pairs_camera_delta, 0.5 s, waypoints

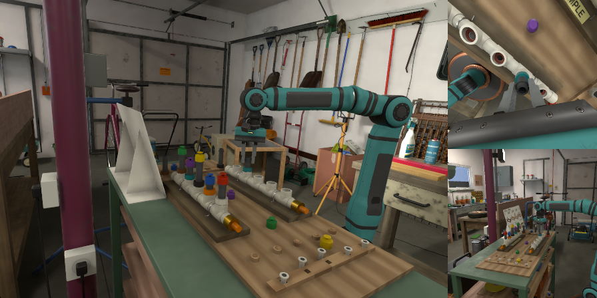R 91 40 990, -6 97 22, -99 -8 7, 26. Camera 376, 6 -97 -22

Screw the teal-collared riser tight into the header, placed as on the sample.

position x=+0 y=+0 z=+0 rotation rx=+0.0 ry=+0.1 rz=+0.0 grip=+16
